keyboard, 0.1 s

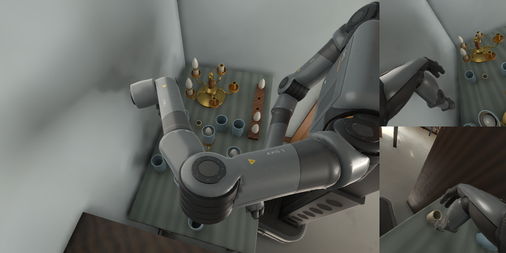R 183 953 183, 0 100 1, 15 1 -99, 47, tips 17 15 123, 26 79 124, 6 79 125, -13 41 67. L -169 654 496, 0 100 0, 19 0 -98, 76, tips 16 0 124, 28 -93 125, 6 -93 125, -13 -40 67. Base. Camera 1018, -7 86 51, 100 8 0

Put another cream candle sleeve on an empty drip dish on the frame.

R> f6 w1 L> x1
